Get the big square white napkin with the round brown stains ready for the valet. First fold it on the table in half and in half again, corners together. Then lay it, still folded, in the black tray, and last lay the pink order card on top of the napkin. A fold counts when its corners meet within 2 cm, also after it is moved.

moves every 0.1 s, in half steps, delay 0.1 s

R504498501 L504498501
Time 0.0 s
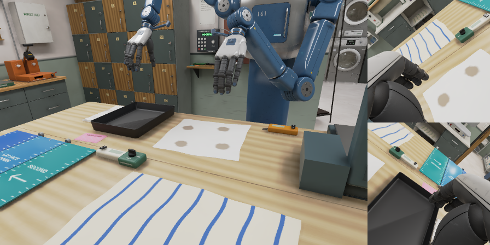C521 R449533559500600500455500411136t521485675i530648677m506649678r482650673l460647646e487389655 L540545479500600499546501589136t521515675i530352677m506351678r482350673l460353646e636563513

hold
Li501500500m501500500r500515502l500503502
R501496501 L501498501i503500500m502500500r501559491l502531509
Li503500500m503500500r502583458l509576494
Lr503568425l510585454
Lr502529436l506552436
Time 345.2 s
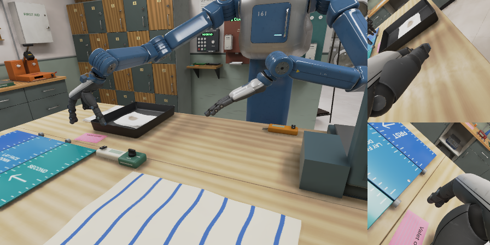C521 R392580481501600500407501536136t521484675i533645678m509649678r486557594l470555585e469513575 L560586480500600500593500463042t579353605i538296637m507282645r475294638l444326620e695544471

hold
R504516501
R503538500500498503500
R503550500e513512482
R503548500
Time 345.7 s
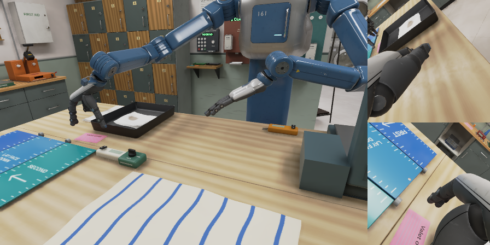C521 R392584481500600501407500536136t521484675i533645678m509649678r486557594l470555585e470515575 L560586480500600500593500463042t579353605i538296637m507282645r475294638l444326620e695544471

R503544500
R504538501500500503500
R503520503
R503504503
hold
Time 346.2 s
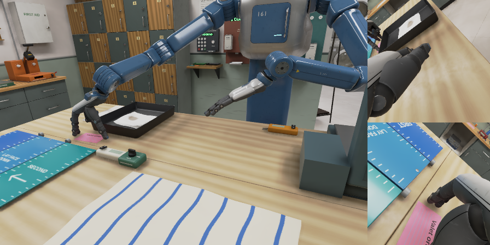C521 R392595481499600501407499536136t521484675i533645678m509649678r486557594l470555585e472518572 L560586480500600500593500463042t579353605i538296637m507282645r475294638l444326620e695544471

hold
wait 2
R504498501
R504500501
hold
R501500501
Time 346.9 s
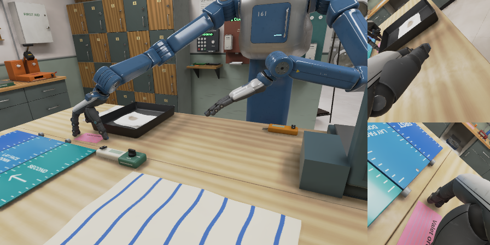C521 R392596481499600501407498536136t521484675i533645678m509649678r486557594l470555585e472518572 L560586480500600500593500463042t579353605i538296637m507282645r475294638l444326620e695544471

R501500501
R504500501
R504500501
hold
hold
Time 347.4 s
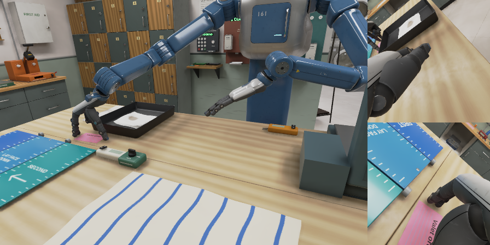C521 R392596481498600501407498536136t521484675i533645678m509650678r486557594l470555585e472518572 L560586480500600500593500463042t579353605i538296637m507282645r475294638l444326620e695544471

Rt500503501i501498500m500496500
Rt500507502i501495500m500493500
Rt500510501i501493499m500489500
Rt500511501i500497498m500488500
Rt500511500i500497498m500489500
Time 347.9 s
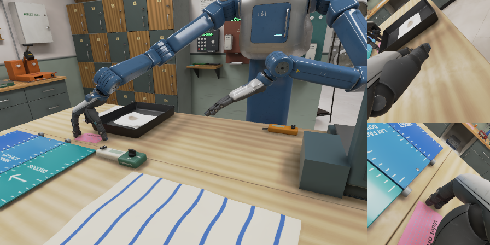C521 R392596481498600501407498536126t521491676i534636680m509641678r486557594l470555585e472518572 L560586480500600500593500463042t579353605i538296637m507282645r475294638l444326620e695544471

Rt500511500i500496499m500489500
Rt500513501i500493500m500489501
Rt500514501i500490500m500488501
R503500503t500501500i500489500m500488500
Rt501498500i500489500m500501500
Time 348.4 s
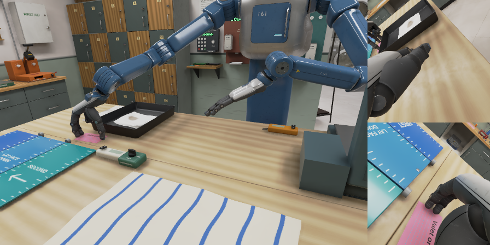C521 R392596481499600501407499536101t521504677i534626678m509625678r486557594l470555585e472518572 L560586480500600500593500463042t579353605i538296637m507282645r475294638l444326620e695544471

Rt501503500i500502500m500501499r500500499
R506500503t501509501i500503500m500500499r500501496l501501497
Rt501514501i499500500m500494500r500500496l501501496
Ri500497500m500494500r500500496
R500500503r500500496l501501496
